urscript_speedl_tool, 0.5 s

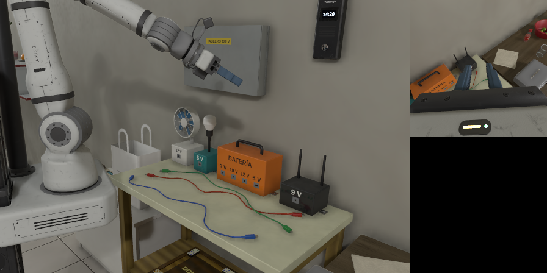R 85 102 938, 85 51 12, 14 0 -99, 29. Camera 551, 1 27 96, 100 -2 0

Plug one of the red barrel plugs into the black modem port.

speedl(in_tool([-0.018, 0.045, 0.043, 0.18, -0.20, -0.14]), a=5)
rq_move(188)
